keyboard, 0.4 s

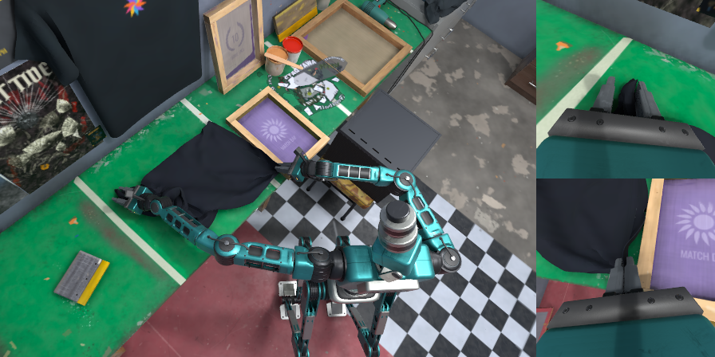R 219 1250 605, -68 67 31, 42 1 91, 6. L -396 1296 471, -84 44 32, 36 0 93, 38. Camera 1319, 12 91 40, 99 -14 0

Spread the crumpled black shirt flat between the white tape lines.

R> x1 L> d7 r31 s2
